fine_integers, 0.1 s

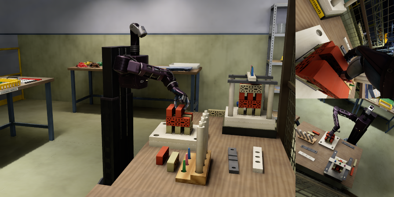R 525 -273 186, 11 -41 -91, 97 26 0, 32, tips 12 17 104, 19 62 105, 5 62 106, -8 35 47, -18 35 43. Base. Camera 1196 -1747 586, -50 84 -21, 86 51 0
52526,-27300,18599,16890,21956,-3784,3228,1215,1669,10430,1917,6151,10530,539,6163,10554,-810,3507,4714,-1824,3467,4266,0,0,0

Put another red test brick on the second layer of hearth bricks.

52506,-27324,18568,16886,21955,-3778,3456,1315,1364,10430,1925,6068,10529,534,6200,10552,-816,3521,4694,-1774,3394,4328,-4,7,-3
